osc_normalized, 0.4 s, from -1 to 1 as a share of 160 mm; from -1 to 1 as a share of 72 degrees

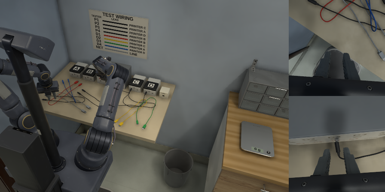R 652 25 77, 42 -1 -91, -1 -100 1, 26. L 316 236 139, 18 10 -98, 50 -87 0, 24. Base. Camera -548 -595 1116, 72 21 -66, 31 -95 3

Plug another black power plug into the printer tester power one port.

[0.032, 0.002, -0.118, 0.000, 0.000, 0.000, 0.54, 0.000, 0.000, 0.000, 0.000, 0.000, 0.000, 0.57, 0.000, 0.000, 0.000]
